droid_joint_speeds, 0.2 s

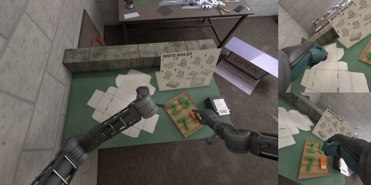R joints -11 106 -41 144 0 -43 102, 312 -338 1090, 0 0 -100, 100 0 0, 0, tips 33 78 94, 28 106 124, 6 40 64, -10 38 59. L joints 30 7 -60 106 -2 -96 60, 456 -57 1112, 0 0 -100, -100 0 0, 0, tips 34 -80 94, 28 -108 124, 6 -40 65, -10 -37 60. Torso joints 596. Base. Head -5 66. Camera 219 -5 1737, 41 -4 -91, -9 -100 0

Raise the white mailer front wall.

[0.00, 0.00, 0.00, 0.00, 0.00, 0.00, 0.00, 1.00, 0.000, 0.000, 0.000, 0.000, 0.000, 0.000, 0.000, 0.000, 0.000, 0.000, 0.000, 0.000, 0.00, 0.02, 0.02, -0.01, 0.02, 0.03, -0.01, 1.00, -0.004, -0.007, -0.008, -0.001, 0.005, 0.002, 0.000, 0.000, 0.000, 0.000, 0.000, 0.000, 0.000, 0.000, 0.000, 0.00, 0.00, 0.00]
